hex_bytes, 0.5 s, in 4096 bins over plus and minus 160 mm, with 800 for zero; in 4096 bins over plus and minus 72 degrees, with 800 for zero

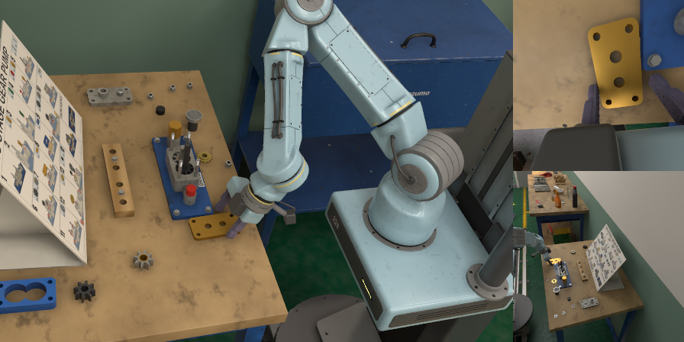R 134 1056 895, -38 92 -14, -34 0 94, 66. Camera 1071, 12 69 71, 98 -17 0

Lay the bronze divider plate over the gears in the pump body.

7FF803804800800800C8B
